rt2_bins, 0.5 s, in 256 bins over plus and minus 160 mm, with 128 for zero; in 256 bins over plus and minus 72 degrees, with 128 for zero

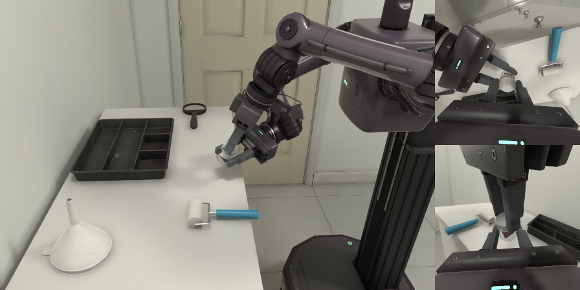R 526 258 72, 82 56 -10, 56 -77 32, 36. L 511 262 109, 42 -8 -90, 34 94 8, 36. Camera 575 1001 530, -3 -87 -50, -100 4 0

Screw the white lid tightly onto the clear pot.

0 128 128 128 128 128 128 193 128 128 128 167 139 39 255
